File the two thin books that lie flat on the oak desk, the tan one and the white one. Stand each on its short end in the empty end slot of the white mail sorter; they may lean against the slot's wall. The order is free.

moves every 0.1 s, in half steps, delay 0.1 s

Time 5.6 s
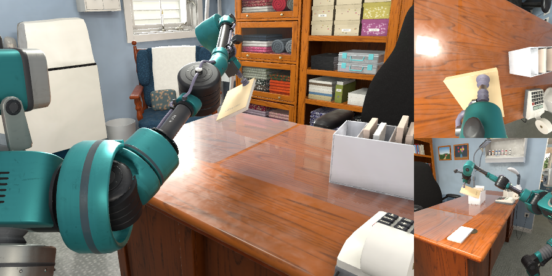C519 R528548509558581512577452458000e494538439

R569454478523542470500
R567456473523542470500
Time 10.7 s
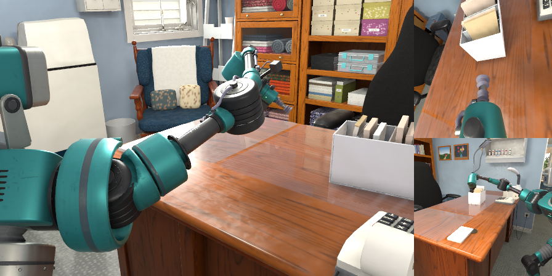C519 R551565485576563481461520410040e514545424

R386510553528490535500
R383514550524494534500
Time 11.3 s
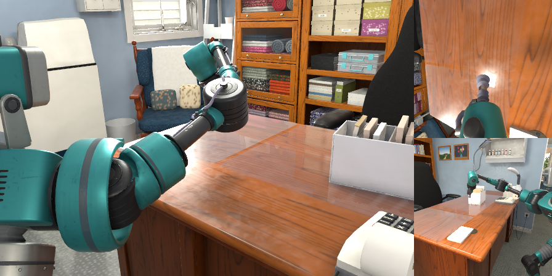C519 R512569501549587505458529414040e508546432

R381528532507506530500
R381532531503508529500
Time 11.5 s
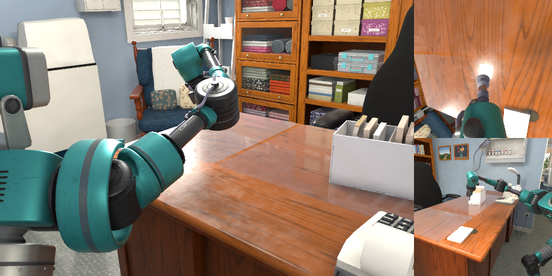C519 R499572505539592508454527415040e503546436

R381540526499508527500
R381544524497508527500
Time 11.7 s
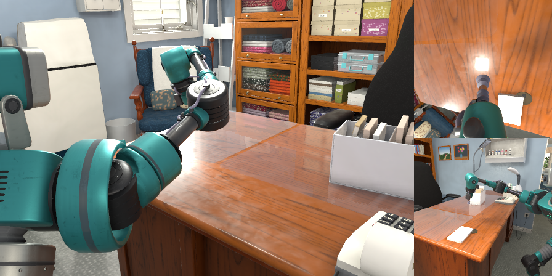C519 R482577509527596506448520417040e496549443

R382544522497508527500
R383542520497510527500
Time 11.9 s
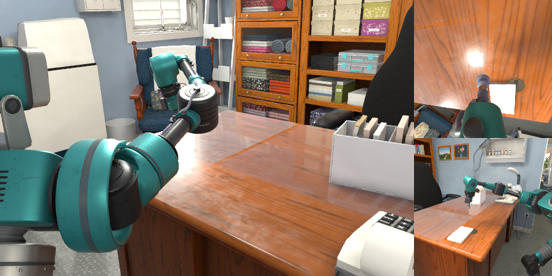C519 R469581511518598504443514419040e489552447

R392542517497510527500
R404546513496510524500
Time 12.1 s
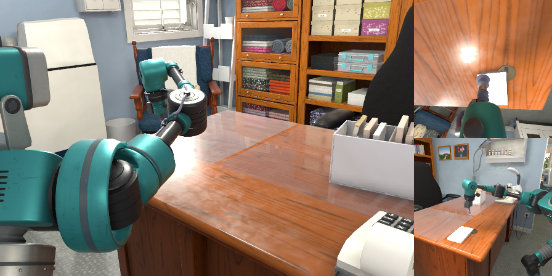C519 R457586513508600503439507421040e483556451

R432552508497506516500
R460556505499504510500
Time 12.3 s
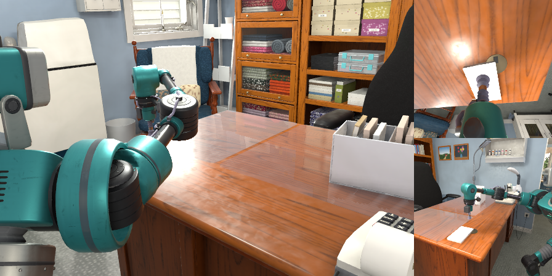C519 R448592514502600501436502423040e479559453

R484550503
R497540501499500502500
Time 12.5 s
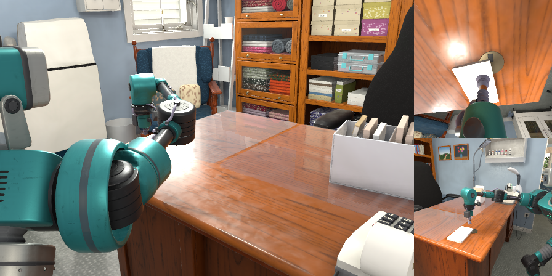C519 R446597515500600500436500424040e479562453

R503522499
hold
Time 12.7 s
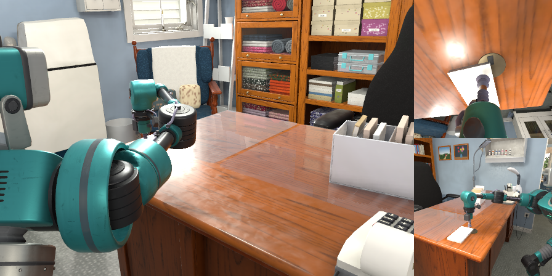C519 R446600514500600500436500423040e479564453

hold
hold
R499514502500500500460
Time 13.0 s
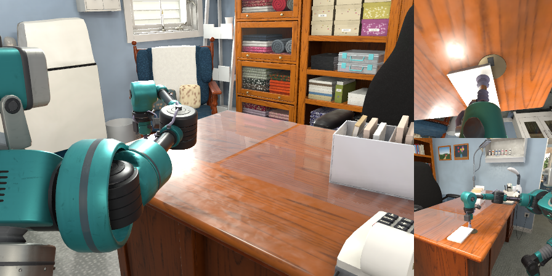C519 R447600514500600500436500423040e479564453

R499526504
R499524502
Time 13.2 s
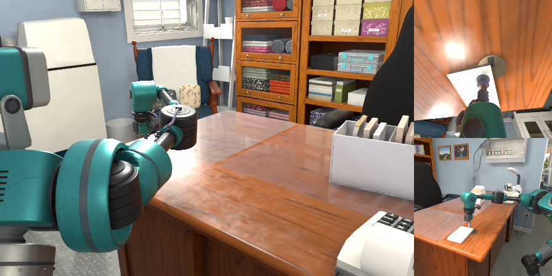C519 R446602515500600500436500423040e479565453

R502516501
R502508501
